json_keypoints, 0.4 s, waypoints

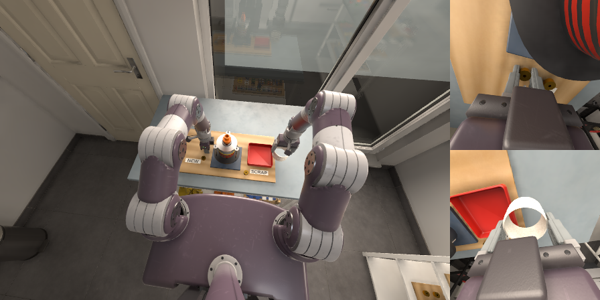R 482 -241 104, 0 0 -100, -1 -100 0, 84. L 485 172 26, 1 0 -100, -100 -9 -1, 24. Base. Head 7 60. Camera 10 7 885, 49 6 -87, 12 -99 0
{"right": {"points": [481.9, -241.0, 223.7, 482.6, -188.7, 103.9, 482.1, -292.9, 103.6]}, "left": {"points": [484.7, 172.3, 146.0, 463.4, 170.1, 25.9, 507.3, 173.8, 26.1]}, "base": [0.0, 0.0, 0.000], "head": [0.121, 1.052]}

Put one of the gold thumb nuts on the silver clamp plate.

{"right": {"points": [482.2, -241.1, 224.3, 482.8, -193.7, 104.4, 482.3, -287.9, 104.2]}, "left": {"points": [485.0, 172.8, 192.4, 475.8, 171.6, 72.3, 495.7, 173.3, 72.5]}, "base": [0.0, 0.2, 0.000]}
